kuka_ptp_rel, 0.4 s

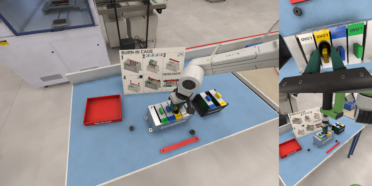R joints 58 95 -126 102 -93 54 -136, 726 -94 128, 0 0 -100, 0 100 0, 30. Torso joints 618. Base. Camera 512 173 649, 56 -17 -81, -29 -96 0

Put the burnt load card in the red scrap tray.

GRIP(0.5)
